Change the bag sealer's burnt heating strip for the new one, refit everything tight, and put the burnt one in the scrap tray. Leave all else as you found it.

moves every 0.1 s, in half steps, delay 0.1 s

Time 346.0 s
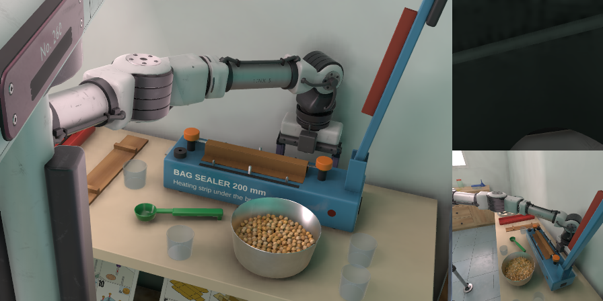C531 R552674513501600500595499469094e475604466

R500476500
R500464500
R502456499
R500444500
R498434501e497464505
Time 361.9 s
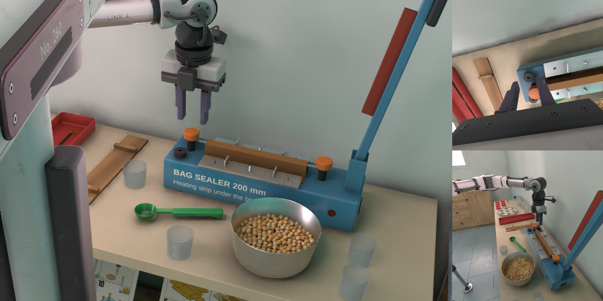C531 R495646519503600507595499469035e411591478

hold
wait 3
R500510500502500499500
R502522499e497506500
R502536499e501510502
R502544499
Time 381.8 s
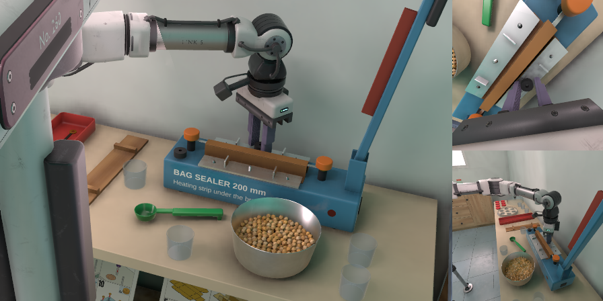C531 R528655509503600507442496582028e439593479

hold
hold
hold
R500500500499478498500
R500500500499450496500
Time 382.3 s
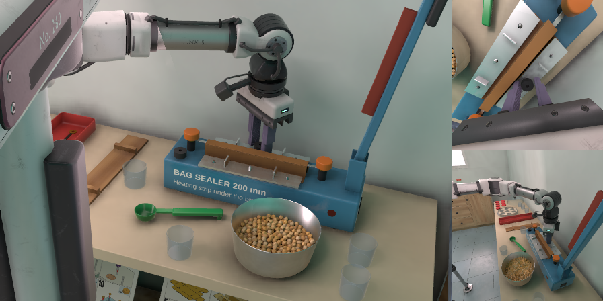C531 R528655509503600507437496578028e440593479

R500500500498424494500
R500500500499402493500
R500502500498392491500
R502502499498392491500e501472502
R500500500498392491500
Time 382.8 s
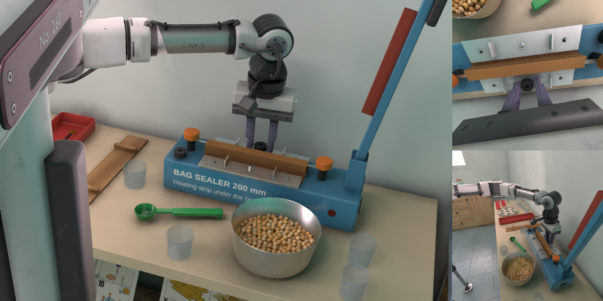C531 R528655509503600507400503500028e440594479

R500496500498390491500e501488502
R500500500497390493500
R501500502497390493500e503502500
R502502499498392491500
R499500498499392493500e496498501
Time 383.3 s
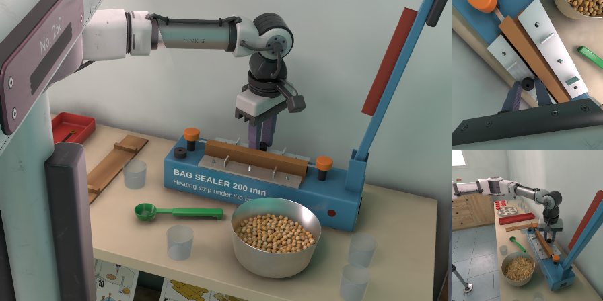C531 R528655509503600507449507414028e440593479

R500500500498390491500
R500500500498390491500e501500502
R500502500497390493500
R500500500498392491500
R500500500498392491500e498500501
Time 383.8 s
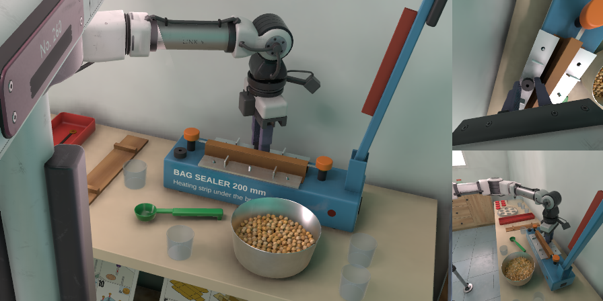C531 R528655509504600507548504412028e439594479

R498500501498390491500
R498498501498390491500
R500500500497390493500e503502500
R500500500497390493500
R500500500499396493500
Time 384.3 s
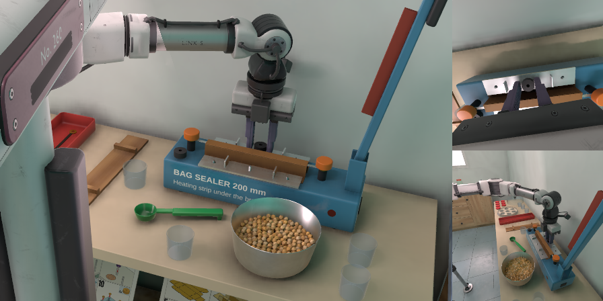C531 R528655509503600507600497497028e439594479

R500500500499414493500
R502500499499436496483e499502498
R500500500500462497500
R500500500499484498500
R500502500498514501500
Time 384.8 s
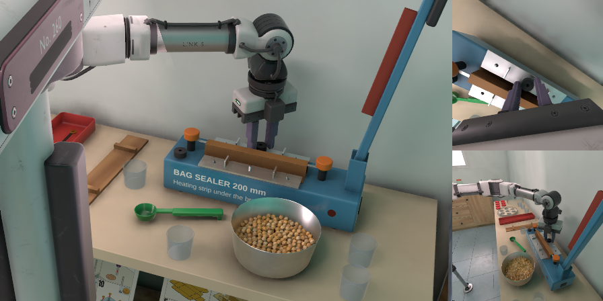C531 R528655509503600508588493546025e439596479

R500500500501544504500e503494500
R500500500502576506500
R500500500501598507500e497490500
R500500500502608509500
R500500500502610509500
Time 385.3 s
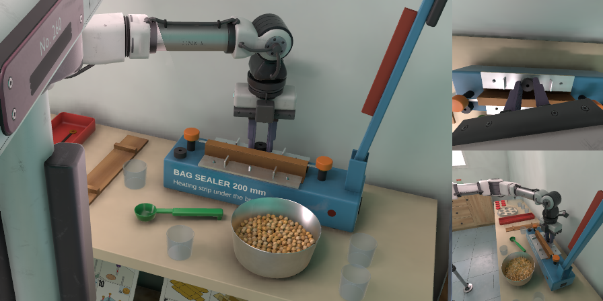C531 R528655509504600507597498476023e439594479

R500500500502610509500e503494500
R498500501503610510500
R498500501505610509500e503492500
R498500501505608509500
R500500500506608508500e501492502
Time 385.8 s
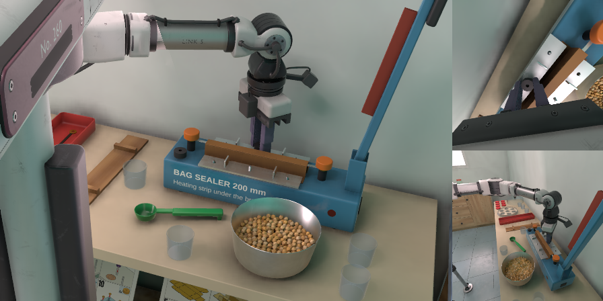C531 R528655509504600505529504404023e439594479

R500500500506610508500
R498500501506610508500e501494502
R498500501506610508500
R498500501506610508500e501496502
R498500501505610509500
